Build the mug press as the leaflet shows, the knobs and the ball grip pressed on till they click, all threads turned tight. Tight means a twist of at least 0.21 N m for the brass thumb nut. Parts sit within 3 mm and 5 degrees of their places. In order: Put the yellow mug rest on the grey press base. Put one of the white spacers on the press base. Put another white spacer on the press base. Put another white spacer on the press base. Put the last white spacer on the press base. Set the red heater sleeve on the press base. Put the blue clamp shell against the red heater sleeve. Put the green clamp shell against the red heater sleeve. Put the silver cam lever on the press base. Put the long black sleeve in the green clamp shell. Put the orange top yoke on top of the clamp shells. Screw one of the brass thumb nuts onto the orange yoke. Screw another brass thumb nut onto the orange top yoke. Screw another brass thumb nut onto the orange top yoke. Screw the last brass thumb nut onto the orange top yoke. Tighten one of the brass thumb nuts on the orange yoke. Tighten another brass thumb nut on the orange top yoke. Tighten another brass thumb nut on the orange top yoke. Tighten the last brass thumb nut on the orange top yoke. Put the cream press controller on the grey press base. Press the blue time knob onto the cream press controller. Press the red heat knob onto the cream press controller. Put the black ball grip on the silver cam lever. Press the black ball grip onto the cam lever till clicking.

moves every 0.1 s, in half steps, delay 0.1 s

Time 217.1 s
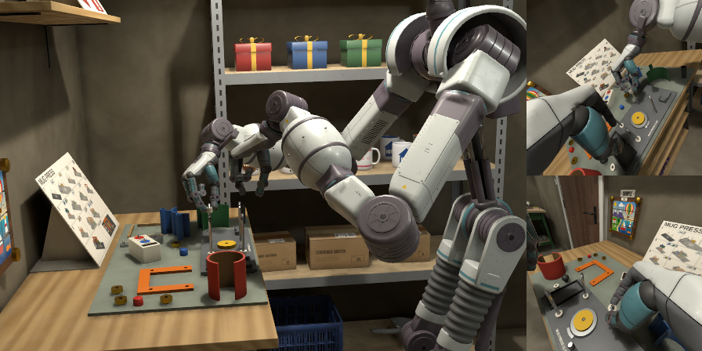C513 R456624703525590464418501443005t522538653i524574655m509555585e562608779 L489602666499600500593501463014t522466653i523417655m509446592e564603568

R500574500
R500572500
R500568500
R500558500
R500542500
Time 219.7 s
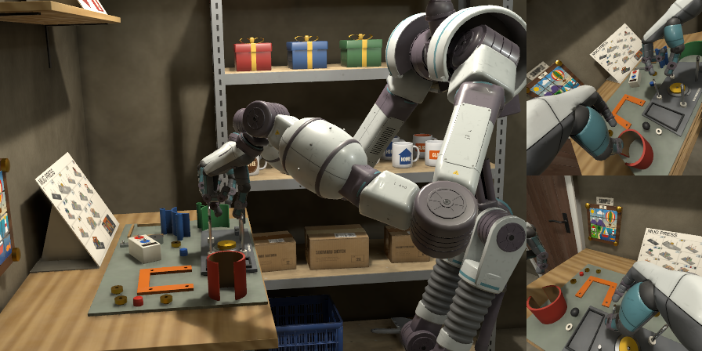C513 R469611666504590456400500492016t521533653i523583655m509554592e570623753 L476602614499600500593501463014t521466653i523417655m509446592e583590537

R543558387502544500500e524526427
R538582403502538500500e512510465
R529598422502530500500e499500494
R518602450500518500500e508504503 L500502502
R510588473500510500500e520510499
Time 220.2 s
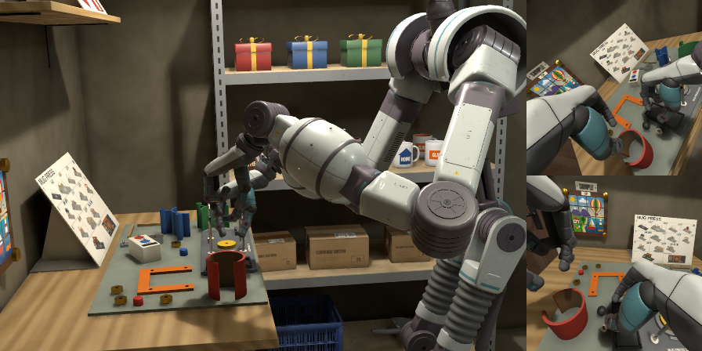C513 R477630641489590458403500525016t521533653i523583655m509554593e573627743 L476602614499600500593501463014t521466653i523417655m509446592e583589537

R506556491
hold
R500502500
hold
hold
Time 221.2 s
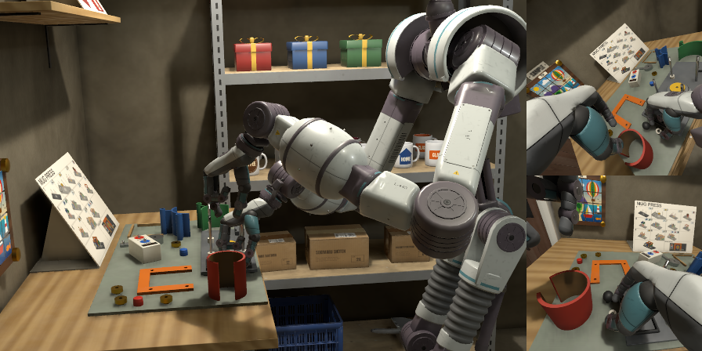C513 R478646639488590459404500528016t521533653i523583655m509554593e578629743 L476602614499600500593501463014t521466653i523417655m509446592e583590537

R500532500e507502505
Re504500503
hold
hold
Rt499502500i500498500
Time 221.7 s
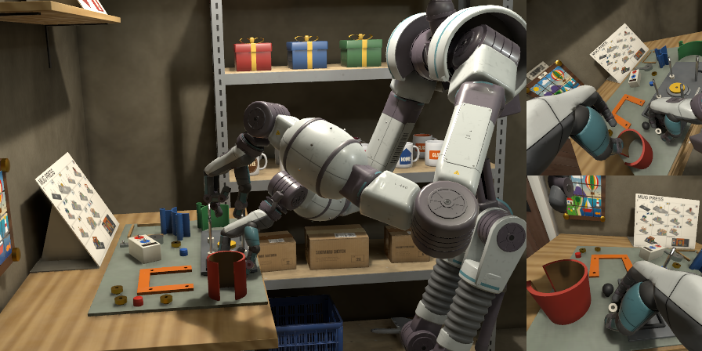C513 R478650639488590458404500528015t522533653i523583655m509554593e579629744 L476602615499600500593501463014t521466653i523417655m509446592e583589537

Rt499505500i500494500
hold
Rt499506500i501494500
Rt499507500i501494500
Ri501494500
Rt499509499i500494500
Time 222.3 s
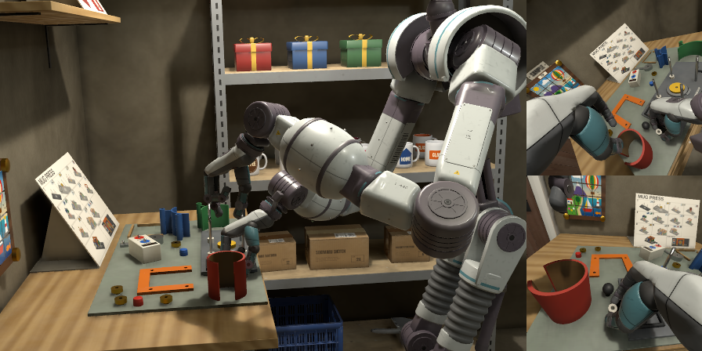C513 R478650639488590458404500528008t522536655i524574655m509554593e579629744 L476602615499600500593501463014t521466653i523417655m509446592e583590537

Rt499510499i500496500
Rt500509498i501496499m500500499
Rt500510497i501495498m500500496
hold
Rm500500496
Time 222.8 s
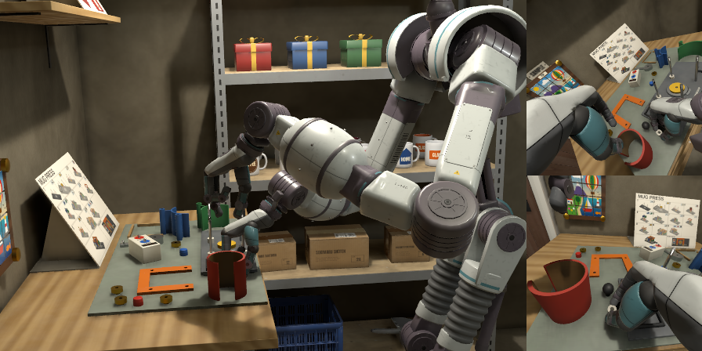C513 R478650639489590458404501528006t522537654i524572655m509555590e579629744 L476602615499600500593501463014t521466653i523417655m509446592e583590537

Rm500500496
hold
Rm500500496
R498502500
R498478502
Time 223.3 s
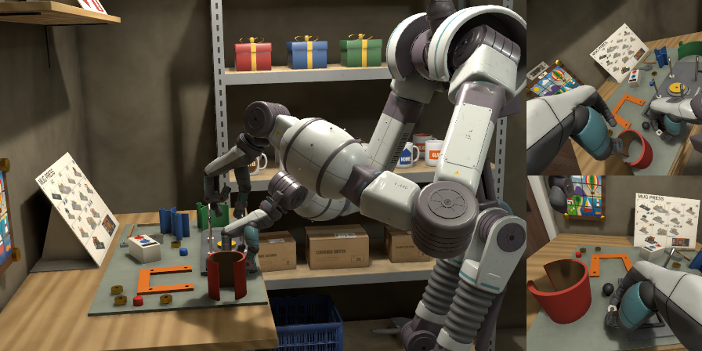C513 R478650639488590458404501528006t522537654i524572655m509555584e579629744 L476602615499600500593501463014t521466653i523417655m509446592e583590537

R499444504500498500500
R500408514498492500500e466484519
R499392530500486500500t501507498e455474537
R497390554500478500500t501506499i501495499e451464563
R498396573500468500500i501494498m500500501e455456588
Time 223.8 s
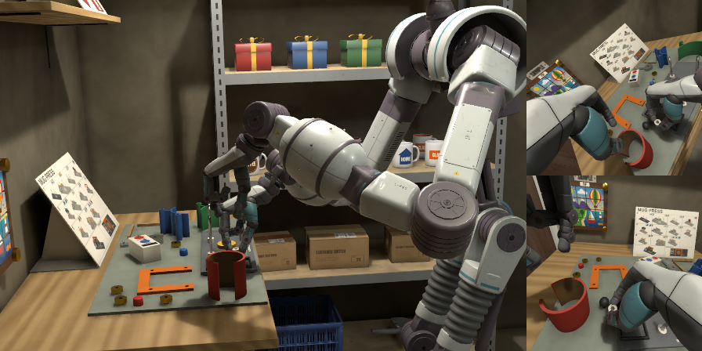C513 R478628645492590457402500519005t521539654i524574656m509555584e571625750 L476602614499600500593501463014t521466653i523417655m509446592e583589536

R497412593500458498500t501507499e463446615
R497424605500452498500m500500499e470436633
R497438617500448500500t501507498m500500499e482424645
R498454623500446500500
R497468627498444498500
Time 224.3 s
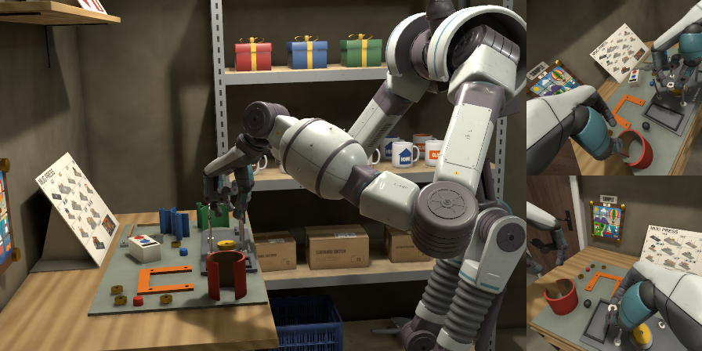C513 R479612668507591458401500483005t522539654i524573655m509555583e565612776 L476602614499600500593501463014t521466653i523417655m509446592e583590537

R497478627498442498500
R495492629498442498500
R496506623498444500500
R496520597498456500500
R497530564498470498500
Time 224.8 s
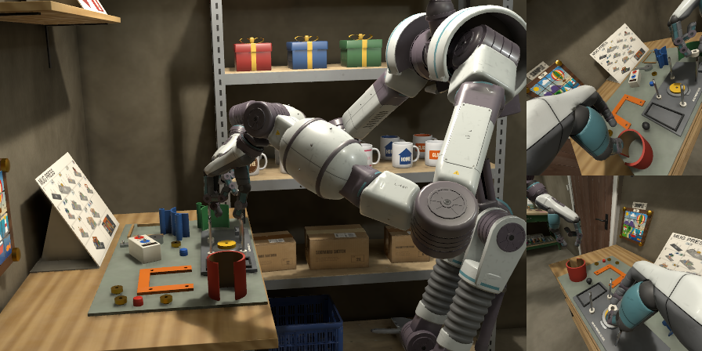C513 R479609699526591466421499438005t522539654i524573655m509555583e568592804 L476602615499600500593501463014t521466653i523417655m509446592e583590536

R499524532500484498500
hold
hold
R500500500t501505499i500495499
Rm500500501
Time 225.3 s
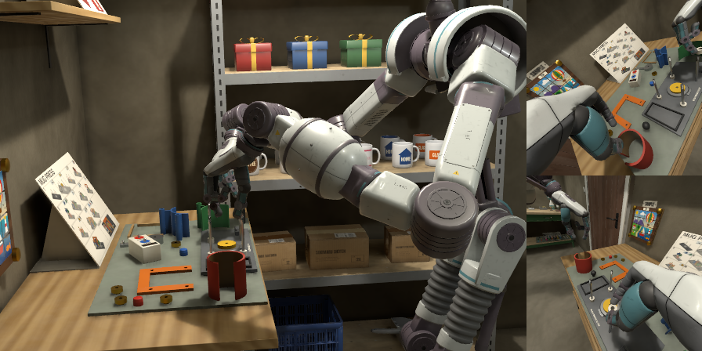C513 R479613706530590469428500431005t522539654i524574655m509555583e569590807 L476602614499600500593501463014t521466653i523417655m509446592e583590536

R498506500500500498500
R496510497
R497512495
R496512497
R498514500
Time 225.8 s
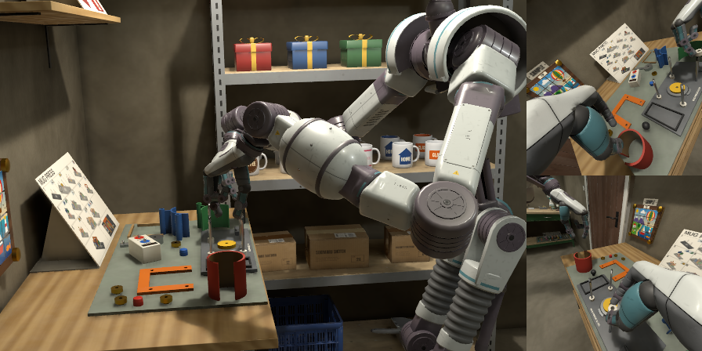C513 R478615705530590469428501431005t522539654i524574656m509555584e568591806 L476602614499600500593501463014t521466653i523417655m509446592e583590537

R498516500
R500522500
R500532500
R500550500
R500564500
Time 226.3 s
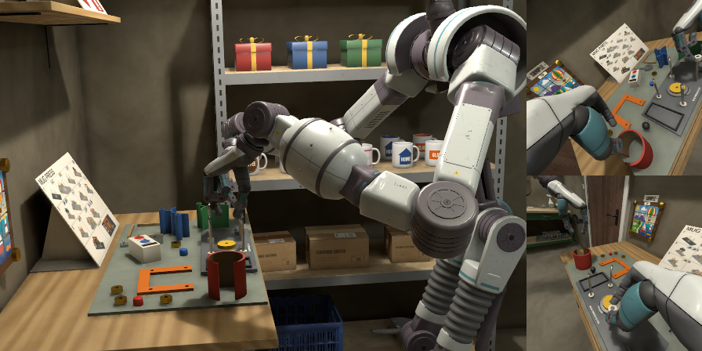C513 R478622705530590469428501431005t522539654i524574656m509555584e570593805 L476602614499600500593501463014t521466653i523417655m509446592e583590537

R502572500
R500572500500500500500
R500574500
R500570500
R502556500
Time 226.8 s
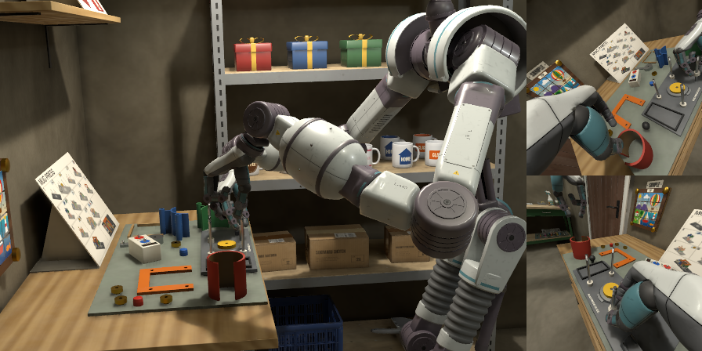C513 R478641705531590469428501431005t522539654i524574656m509555584e574599802 L476602614499600500593501463014t521466653i523417655m509446592e583590537

R500542500
R500522500
R500508500
hold
hold
Rt500503499i500497499
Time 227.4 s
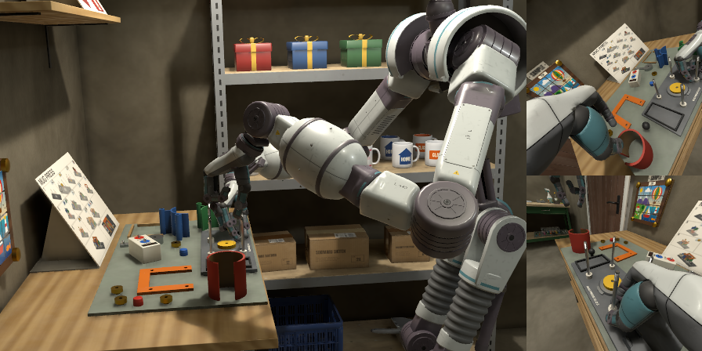C513 R478646705531590469428501431005t522539654i524574656m509555584e575600800 L476602614499600500593501463014t521466653i523417655m509446592e583590537

R500498500t500499500i500499500
R500496500i500501500
R500490500i500501500
R500466500t500499500i500501500
R500434500i500501500
R498402500t500495500i499505500
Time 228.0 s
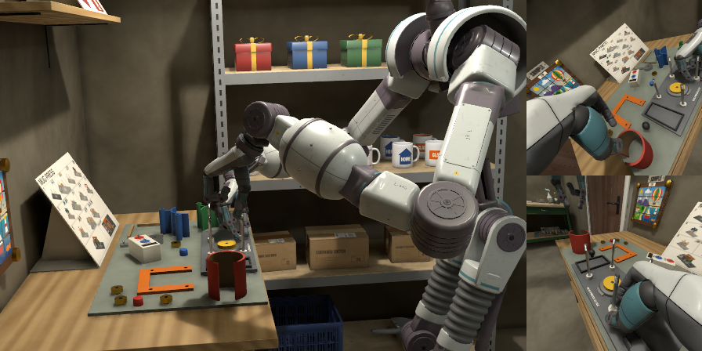C513 R478644705531590469428501431007t522537654i524575656m509555584e574600801 L476602615499600500593501463014t521466653i523417655m509446592e583590537

R500388500t500494499i499508499m500500503
R500392502t500496499m500501504
R500410500t500500499m500501504
R500448500i500501500m500500503
R500482500m500500503
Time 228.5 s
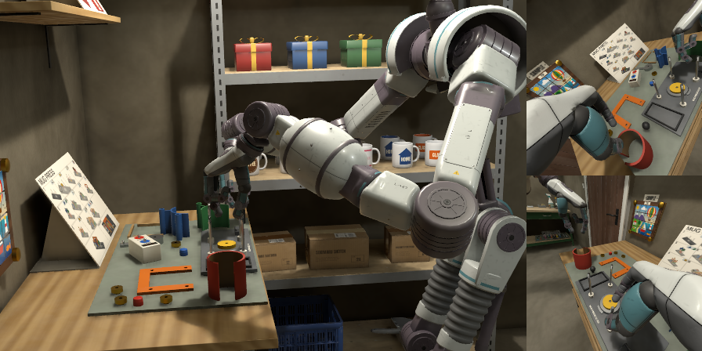C513 R478618705530590469428501431017t522532653i523583655m509555588e569592806 L476602614499600500593501463014t521466653i523417655m509446592e583590537

R500500500
Rm499500502
Rt500500501
Rt500495501i500507501m499499506
Rt499481503i501520503m499504526
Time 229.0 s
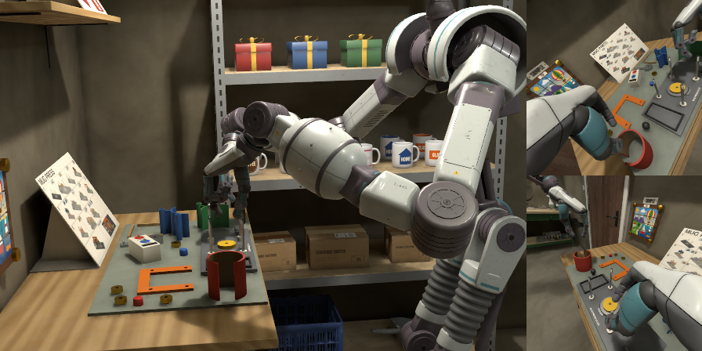C513 R478616705531590469428501431017t522532653i523584655m508555593e569591806 L476602615499600500593501463014t522466653i523417655m509446592e583590537

Rt500466501i505535501m499530551
Rt500461498i509536498m499558553
Rt501472496i507525496m502568533
Ri506512497m502542509
Rm502522501
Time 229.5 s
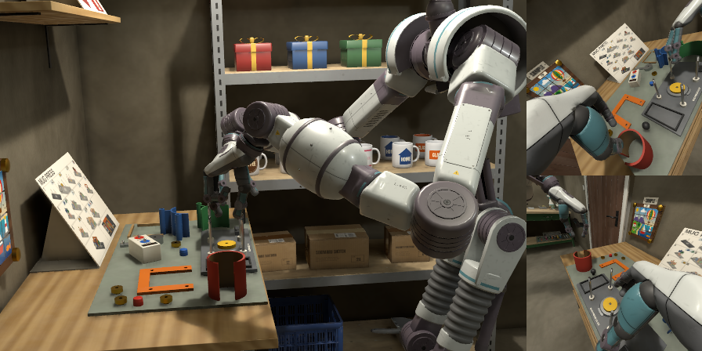C513 R478616705531590469428501431117t522488652i532629654m508622655e569591806 L476602614499600500593501463014t521466653i523417655m509446592e583590537

Rm501508500
hold
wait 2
R501496496t500502501i500501500 L495498495
R499482469504506503500t500508502i500497500m500496500 L469494477
R498468437507514505500i500496500m500495499 L437490453
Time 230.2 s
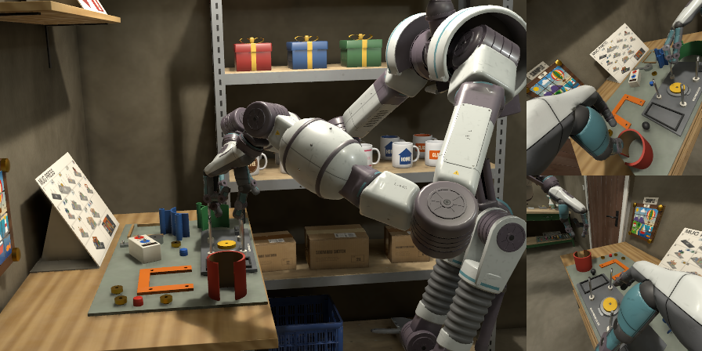C513 R478615704531590469428501431119t522488652i533627655m509630655e568591805 L475602614499600500593501463014t522466653i523417655m509446592e582589536

R498468402511522510500i500496500m500496500 L410490432
R497478380513526510500i500498500m500495500 L396496420
R499486370514528510500t499501500m500498500e448540410 L392500417
R497488370516530511500t499503500i500499500m500498500 L394502420
R497494370516530511500t500500499m500498500 L406506430
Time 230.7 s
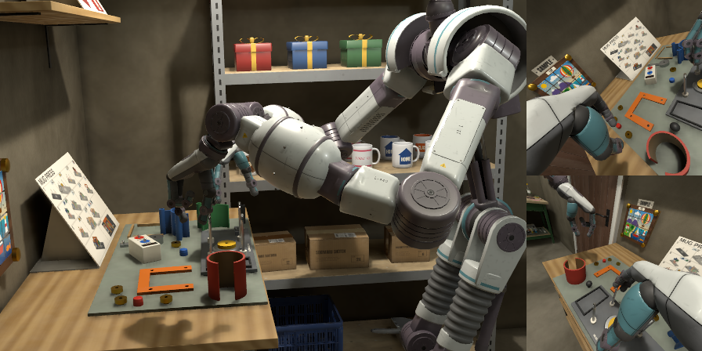C513 R477610681519594473416502446107t522495654i533622655m509623654e558596793 L454601598500600500593500463014t521466653i523417655m509446592e573584538

R497498368516528511500t500501500i500499500 L424510443
R497504368516528511500t500498500m500499500 L457510467
R497508368517528509500
R499512368519528507500i500501500
R499518368519528507500
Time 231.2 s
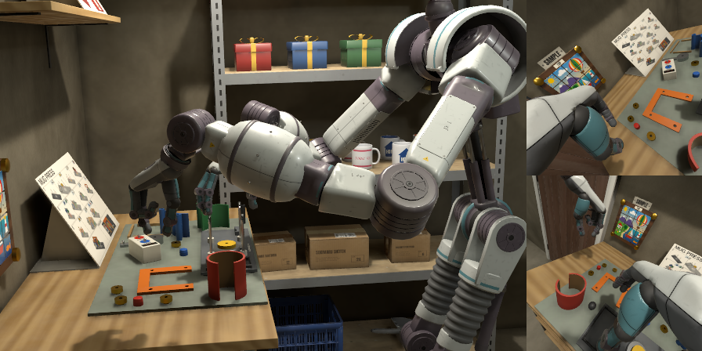C513 R475610645505599485404501472106t521495654i533621655m509621654e542604752 L438603586500600500593500463014t521466653i523417655m509446592e565581542

R497528370519528505500e466496350
R496540378517526505500e475490358
R496550404516522503500e490494389
R499556435510514502500e503502423
R501540468506508501500
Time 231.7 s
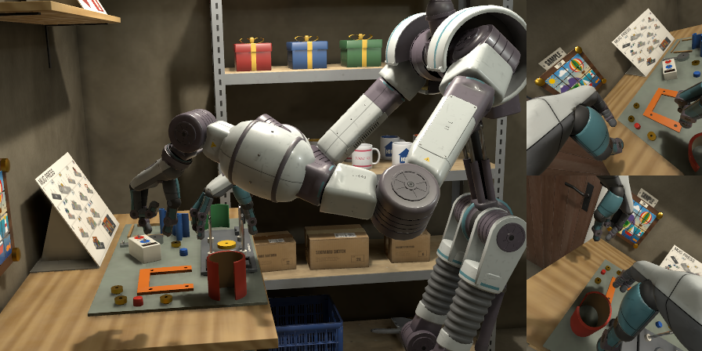C513 R474619617500600499400500494106t521495654i533622655m509621654e537603720 L438603586499600500593501463014t521466653i523417655m509446592e565581542

R501518492502502502500
hold
R500502502
hold
hold
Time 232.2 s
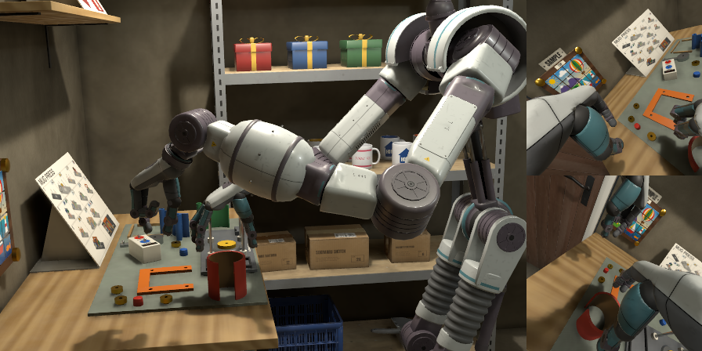C513 R474622614499600501400499496106t521495654i533622655m509621654e537604719 L438602586499600500593501463014t521466653i523417655m509446592e565581542

hold
R500502498
hold
hold
hold
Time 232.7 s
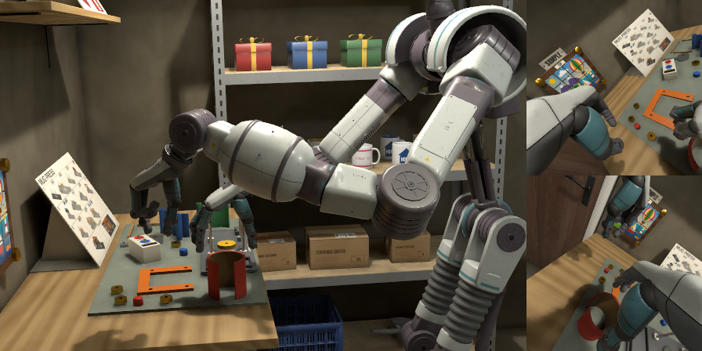C513 R474623614499600501400499496106t521495654i533622655m509621654e537604719 L438602586499600500593501463014t521466653i523417655m509446592e565581541

R500520502
R500542502
R500554502500502498500
R498544500
R500526500
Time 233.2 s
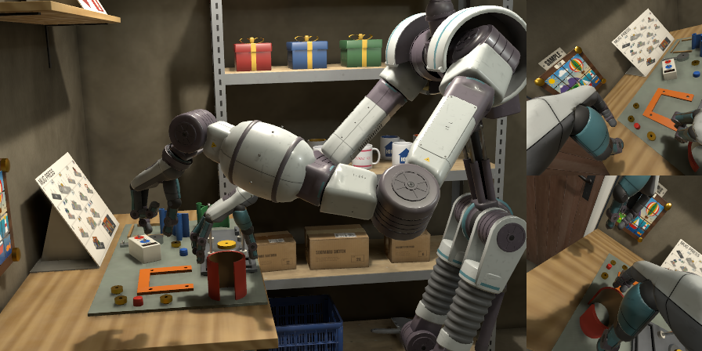C513 R474631614500600501400500496106t521495654i533622655m509621654e540606719 L438603586499600500593501463014t521466653i523417655m509446592e565581542

R502512500
hold
hold
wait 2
R500500502
hold
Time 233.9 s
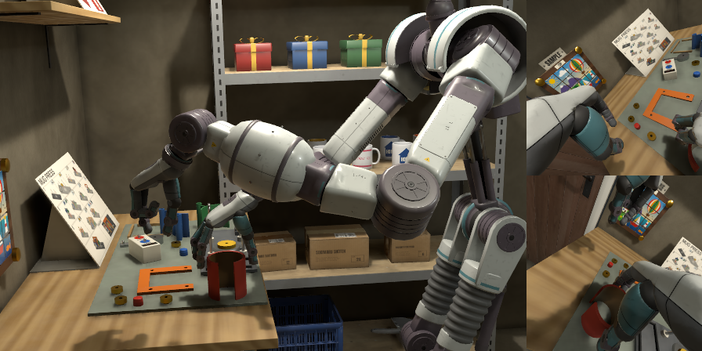C513 R474633614500600501400500496106t521495654i533622655m509621654e541607720 L438602586499600500593501463014t521466653i523417655m509446592e565581542

hold
hold
Rt500502500i500497500m500496500
Rt500503500i500496500m500495500
Ri500496500m500495500
Rt500503500i500496500m500495500
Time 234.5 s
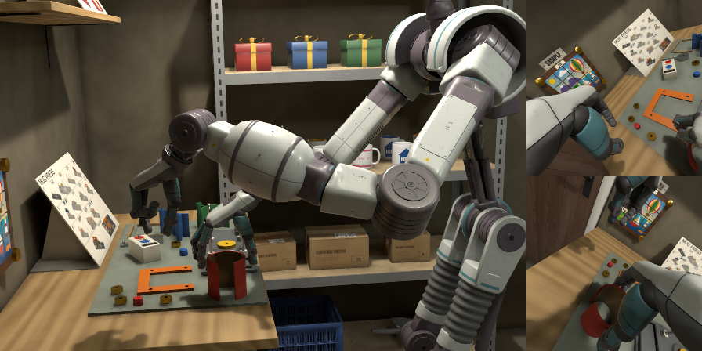C513 R474633614500600501400500496101t521497654i533619655m509618654e541607720 L438602586499600500593501463014t521466653i523417655m509446592e565581542

Rt500503500i500496500m500495500
Ri500496500m500495500
Rt500502500i500502500m500495500
Rt500502500m500495500
Rt500502500m500499500
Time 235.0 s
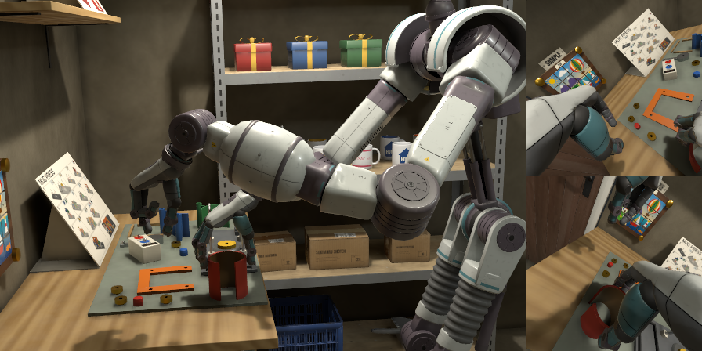C513 R474633614500600501400500496091t521501654i533616655m509610654e541607720 L438602586499600500593501463014t521466653i523417655m509446592e565581542

Rt500499500m500501500
Rt500504500i500498500m500497500
Rt500510501i500494501m500493500
Rt500516501i500492501m500491499
hold
R500486500t500514500i500495500m500490499
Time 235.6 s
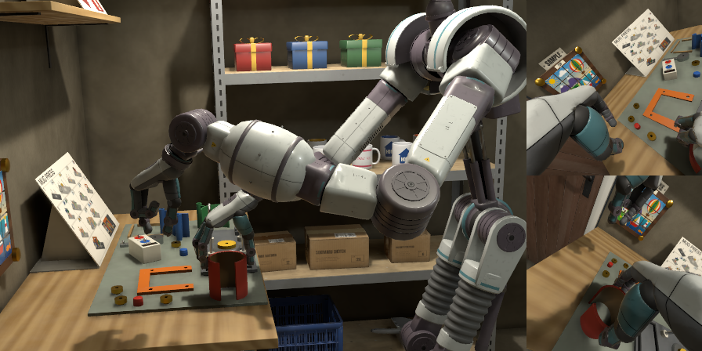C513 R474633614500600501400500496087t522504654i533613656m509609655e541607720 L438602586499600500593501463014t521466653i523417655m509446592e565581542

R500462500e484484499
R498426500t500514500
R498394502 L500498500
R500376502500498500500
R501370504502496500500e456452485
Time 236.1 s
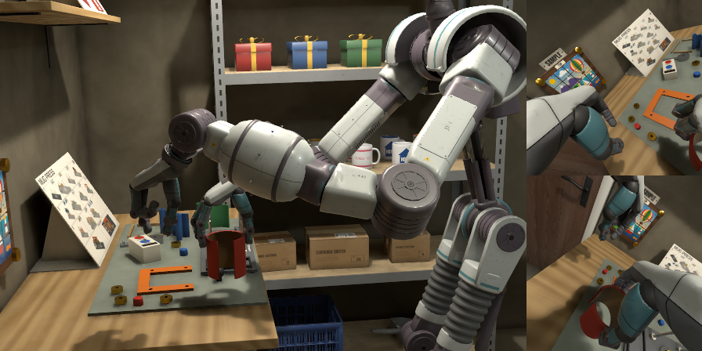C513 R474613614500600500400500496086t522504654i534612655m509609655e535601717 L438602586499600500593501463014t521466653i523417655m509446592e565581542

R497370516502490500500e437430514
R494374534500478500500e413396561
R492384560500466498500e406368614
R493400582500452498500e423368645
R492420596500444498500e463408648
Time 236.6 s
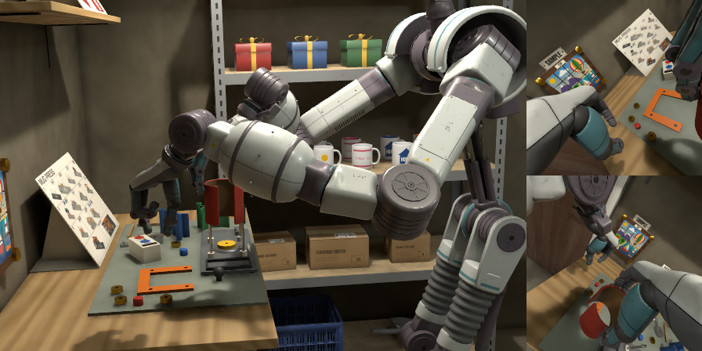C513 R473585622499600501402499478086t522504654i534612655m509609655e519582728 L438602586499600500593501463014t521466653i523417655m509446592e565581541

R494444600499438496500e499452640
R492464600499438496500e522482625
R490478600498438498500e534500613
R490498600498438498500e539506606
R489514602500438498500e542502600
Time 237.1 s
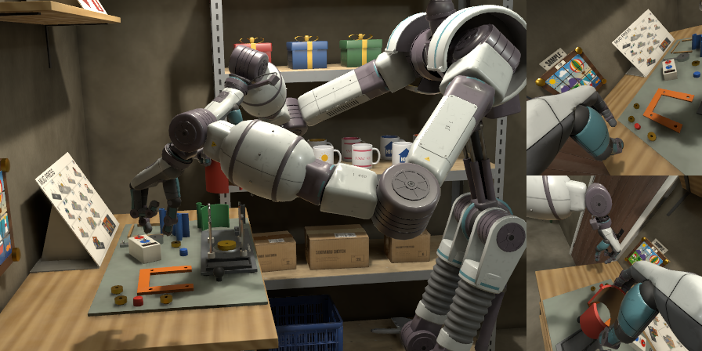C513 R471575650499600501432500427086t522504654i534612655m509609655e520570767 L439603586499600500593501463014t521466653i523417655m509446592e566581542

R489526602500438498500
R492542600498438498500
R492566598498438498500
R491584594500442498500
R490600584500448498500
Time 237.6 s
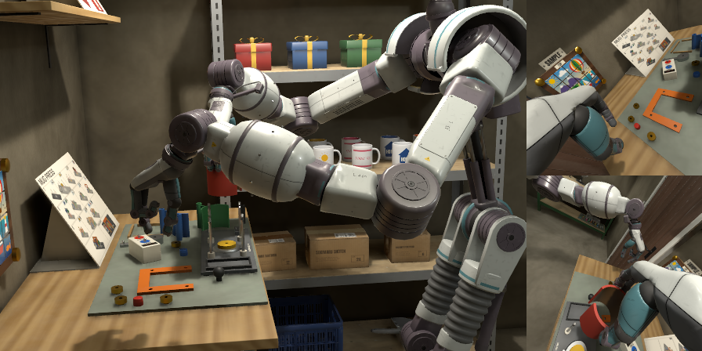C513 R470585672499600501475500403086t522504654i534612655m509609655e530570784 L439602586499600500593501463014t521466653i523417655m509446592e566581542

R493614570500458498500
R495622552500468498500
R498624536500478500500
R498612522500486500500
R500592512502492500500
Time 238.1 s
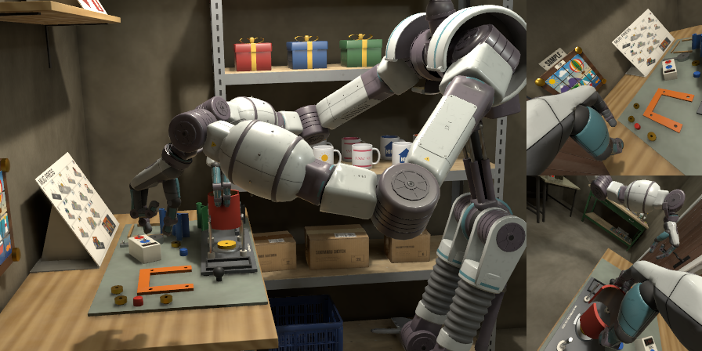C513 R468617687500600500507500400086t522504654i534612655m509609655e541580790 L438602586499600500593501463014t521466653i523417655m509446592e565581542

R499558504
R500526500
hold
hold
hold
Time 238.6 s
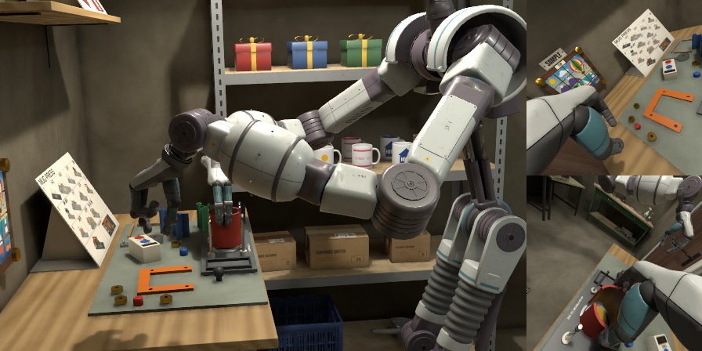C513 R468625687499600501508501400086t522504654i534612655m509609655e542583789 L438602586499600500593501463014t521466653i523417655m509446592e565581542

R500504498
R500510498500502502500
R502512498
R502512498
R500512498
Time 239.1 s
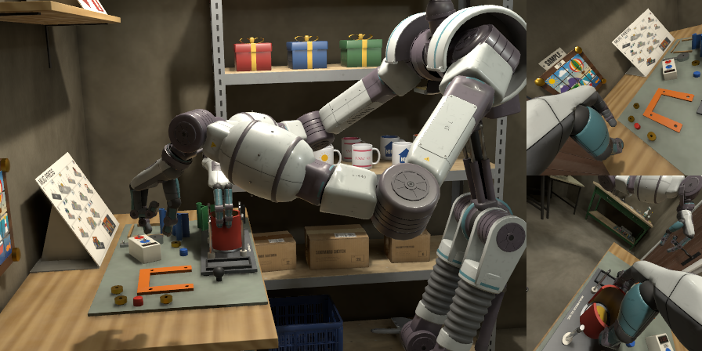C513 R468627687499600500508501400086t522504654i534612655m509609655e543584789 L438602586499600500593501463014t521466653i523417655m509446592e565581542

R500514500
hold
R500502500
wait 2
Rt500511500i499497500m500493499
R500498500t500504500i500499500m500498500
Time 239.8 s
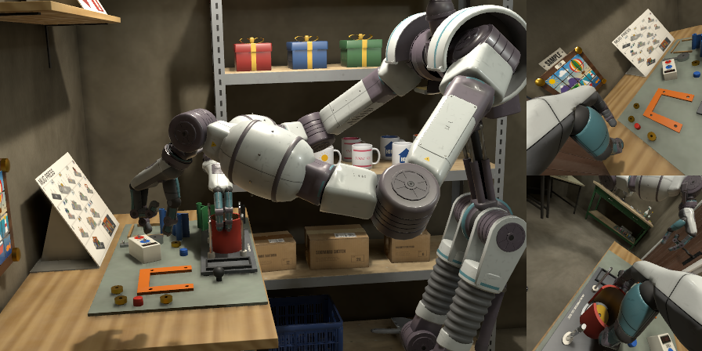C513 R468629687499600500508501400086t522504654i534612655m509609655e543585789 L438602586499600500593501463014t521466653i523417655m509446592e565581542

R500496500t500499500i500501500m500501500
R500492500
R500478500t500499500i500501500m500501500
R500460500i500501500m500501500
R500450500t500497500i500503500m500503500e487476508
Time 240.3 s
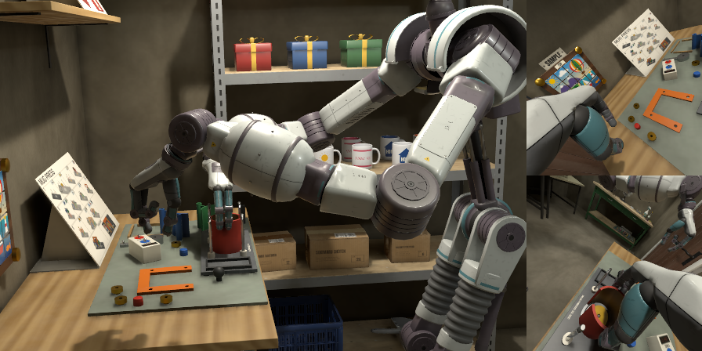C513 R468626687499600500508501400090t522502654i534614655m509611655e542583789 L438602586499600500593501463014t521466653i523417655m509446592e565581542

R500454500i500503500m500504500
R500472502i500503500m500507500
Rt500499500
Rt500499500
hold
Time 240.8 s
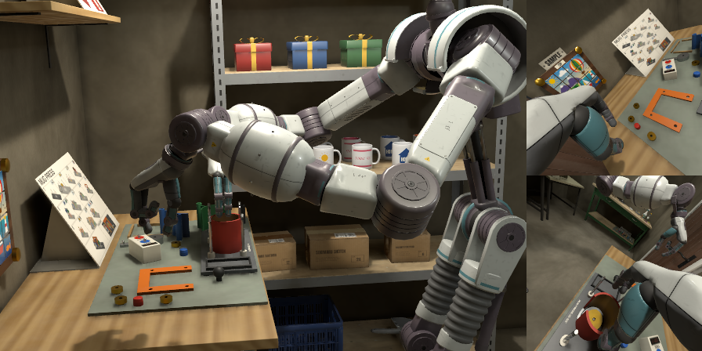C513 R468618687499600500508501400099t521498653i534618655m509618655e541580790 L438602586499600500593501463014t521466653i523417655m509446592e565581542

hold
Rt500499500i498502500m499493499
Rt500495500i495506500m498467489
Rt500491499i492509498m498449469
Rt500491499i492508498m500452450
Rt500494499i493505498m501471453
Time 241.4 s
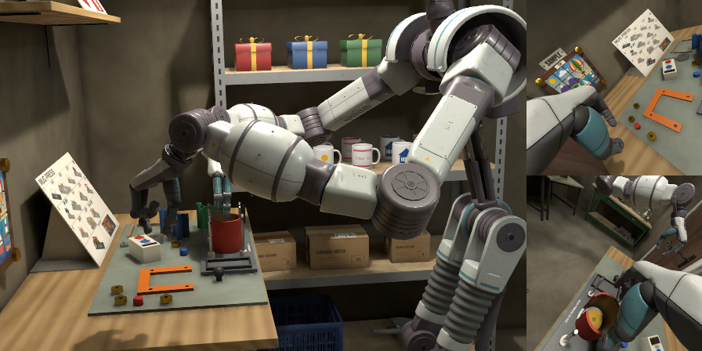C513 R468618687499600500508501400088t521491653i527626654m507573632e541580790 L438602586499600500593501463014t521466653i523417655m509446592e565581542

Rt500497499
Rm501497489
Rm500499496
Rm500500498
Ri500503499
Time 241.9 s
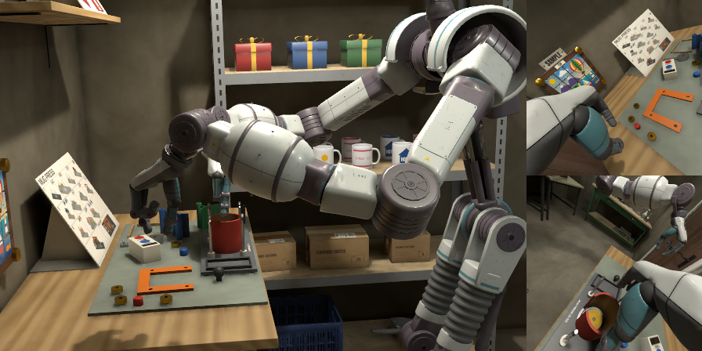C513 R468618687499600500508501400084t521486652i522627654m508555593e541580790 L438602586499600500593501463014t521466653i523417655m509446592e565581542

R495492505500510498500t500509502i500496501
R485478516500526498500t500512502i500492501
R475470528500542498500t500514501i500490501
R469474538498554498500t500512500i500492499
R467484541498560498500t500503499
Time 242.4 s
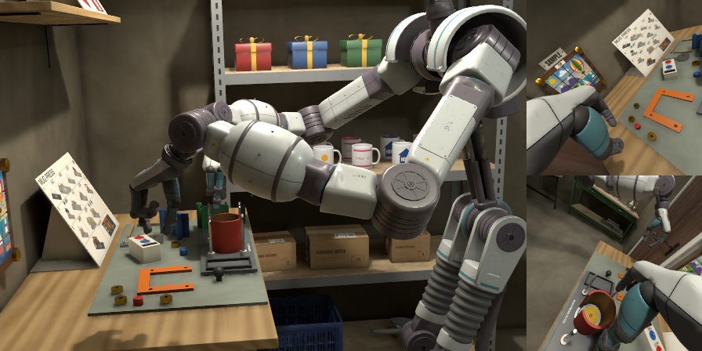C513 R464614692501600501481501402062t521502653i522614656m508555593e543578795 L438602586499600500593501463014t521466653i523417655m509446592e565581542

R467488541498560500500t500502500i500501499
R465492541498562500500t500502500i500499500
R465494541498562500500t500504500i500497500
R465498541498562498500t500509500i500491500m500500497
R465498541498562500500t500501500i499500500m500499500
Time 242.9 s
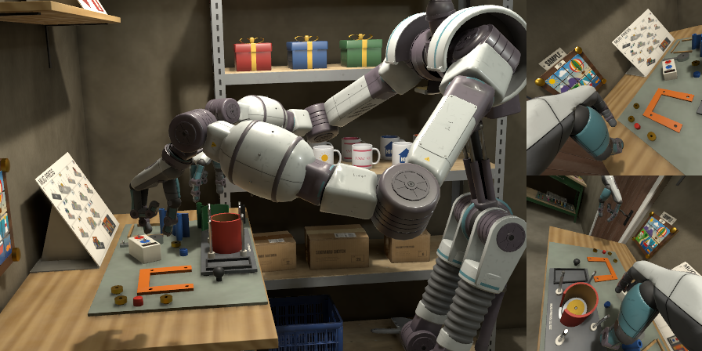C513 R456611702502600498437500423056t522506653i522610655m508555593e548578801 L438602586499600500593501463014t521466653i523417655m509446592e566581542

R465500541500562500500t500498500m500500501
R465500541500562500500i500503500
R467504539498562500500
R467506539498562500500
R467506541500562500500
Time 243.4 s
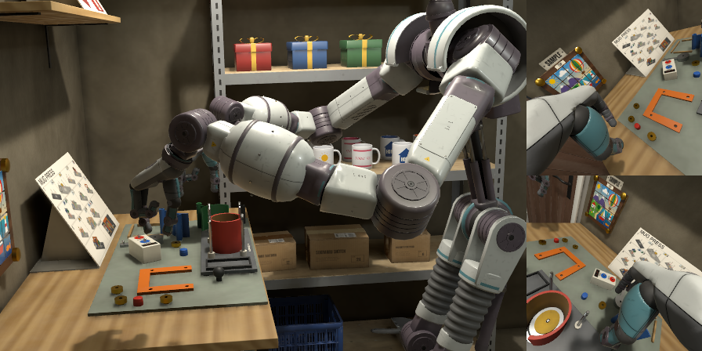C513 R447612712502600495405500468056t522506653i522610655m508555593e552581802 L438602586499600500593501463014t521466653i523417655m509446592e565581542

R467508541500562500500
R467512541500562502500e492518476
R465512539500562502500e486516471
R465512539500562502500
R465516539500562500500
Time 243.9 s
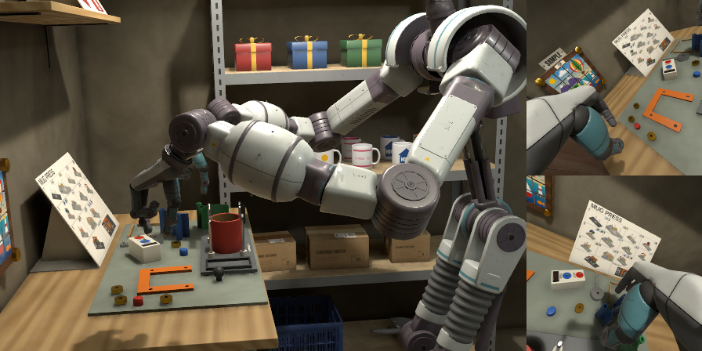C513 R437614724497600492404500528056t522506653i522610655m508555593e550586795 L438602586499600500593501463014t521466653i523417655m509446592e565581542

R467522539500562500500
R467528539500562502500
R470536536502556502500
R475550528502546500500e484518459
R485544518502530500500
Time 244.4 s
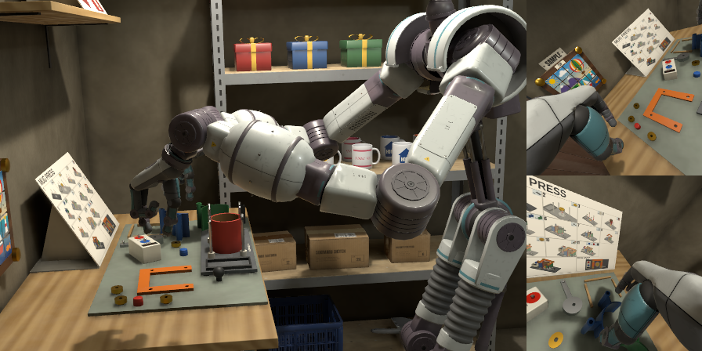C513 R430620732493599492427500568056t522506653i522610655m508555593e546591785 L438602586499600500593501463014t521466653i523417655m509446592e565581542

R493526507502514500500
R500506502
hold
hold
hold
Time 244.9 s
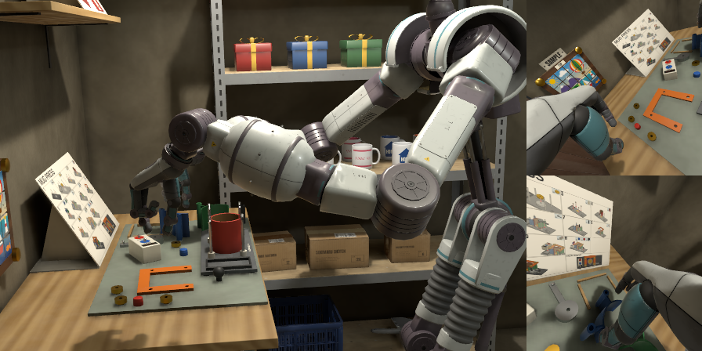C513 R428625734492599494433500575056t522506653i522610655m508555593e545593781 L439602586499600500593501463014t521466653i523417655m509446592e565581542

R498522500
R498542500
R500554500
R498544500
R500528498
